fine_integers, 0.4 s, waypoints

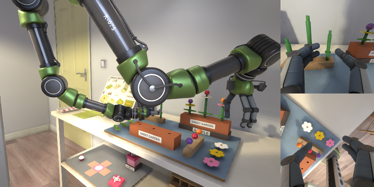R 544 -489 946, 0 0 -100, -62 -78 0, 79, tips 0 -49 146, 12 47 147, -12 47 147. L 646 -32 862, 100 -3 0, -3 -100 0, 40, tips 0 29 146, 12 -28 147, -12 -28 147. Camera -75 -640 1114, 68 71 -16, 72 -69 3
54444,-48856,94646,29621,-10338,-4,7925,0,-4899,14562,1152,4736,14694,-1151,4735,14694,64616,-3163,86229,22111,-312,22087,3994,0,2939,14578,1151,-2764,14666,-1151,-2765,14666

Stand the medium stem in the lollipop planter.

54438,-48861,94656,29620,-10338,-7,7964,0,-4870,14558,1151,4769,14693,-1151,4769,14693,67655,-3731,86062,22112,-312,22087,2195,0,1876,14579,1152,-1901,14666,-1152,-1901,14666
